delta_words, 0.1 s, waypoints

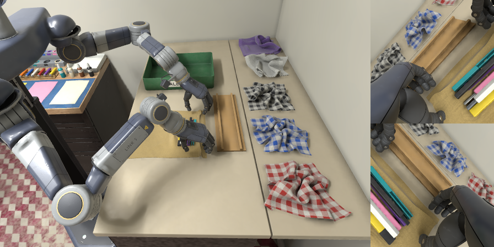R -5 610 512, -1 100 0, 98 1 22, 49, tips 15 15 124, 21 79 125, 4 78 125, -13 79 121, -28 81 109. L 6 611 708, -1 100 0, -95 -1 30, 48, tips 15 -15 124, 21 -78 125, 4 -78 125, -13 -78 122, -28 -81 109. Base. Camera 641, -5 70 72, 100 7 0

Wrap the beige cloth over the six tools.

R left 1 down 8 tipaway 0t499499500i500500501m500499500r500501501l500500500 L left 1 down 8 tipaway 0 close 1t500500500i500500500m500501500r500499500l500500500 B500500500
